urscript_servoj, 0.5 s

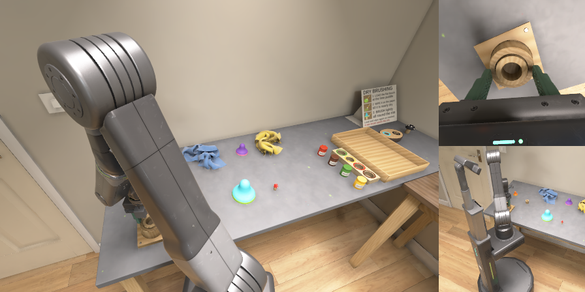R joints -62 35 111 0 34 55, 290 291 72, 0 0 -100, 12 -99 0, 66. Torso joints 461. Base. Camera -84 10 715, 78 7 -62, 9 -100 0
servoj([-1.0786, 0.6098, 1.9413, -0.0046, 0.5901, 0.9629])
rq_move(101)
set_torso([0.461])
set_base([0.000, 0.000, 0.0000])

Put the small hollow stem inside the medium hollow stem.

servoj([-0.9617, 0.5754, 1.8699, -0.0049, 0.6981, 0.8458])
rq_move(108)
